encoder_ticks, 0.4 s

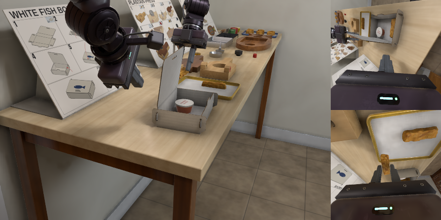R joints 51 70 -77 92 -51 10 32, 455 -301 77, 12 45 -89, -97 25 0, 24. L joints 69 37 -90 76 -54 28 123, 512 56 134, -15 -69 -70, 5 71 -71, 0. Torso joints 873. Base. Camera 337 664 342, 16 -90 -40, -98 -19 2
2628,2848,1172,3099,1467,2163,2410,24,2838,2471,1023,2908,1437,2371,3449,0,873,0,0,2048

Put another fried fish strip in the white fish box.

2545,2914,1192,3306,1594,1992,2674,18,2838,2470,1023,2905,1438,2372,3449,0,873,0,0,2048
